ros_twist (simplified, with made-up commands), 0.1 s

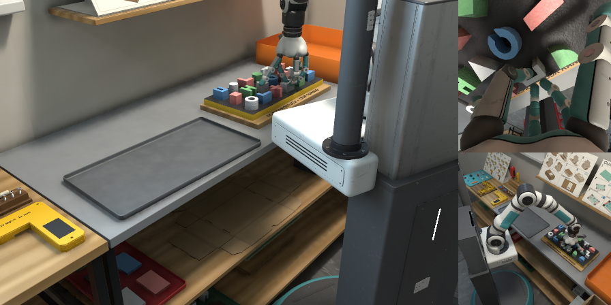R 557 -113 855, -2 2 -100, -93 -35 1, 19, tips 0 -18 147, 110 -36 132, 10 15 147, -10 14 146, -109 -35 132. Base. Camera -677 764 1410, 78 -41 -48, -47 -88 -2

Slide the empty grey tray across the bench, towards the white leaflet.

twist: {linear: {x: -0.044, y: 0.077, z: 0.066}, angular: {x: 0.00, y: -0.01, z: 0.51}}
gripper: {position: 0.019}
thumb: {thumb_x: 0.000, thumb_y: 0.000, thumb_z: 0.000}
index: {index_x: 0.000, index_y: 0.000, index_z: 0.000}
middle: {middle_x: 0.000, middle_y: 0.000, middle_z: 0.000}
ring: {ring_x: 0.000, ring_y: 0.000, ring_z: 0.000}
little: {little_x: 0.000, little_y: 0.000, little_z: 0.000}
cmd_vel: {linear: {x: 0.000, y: 0.000}, angular: {z: 0.00}}
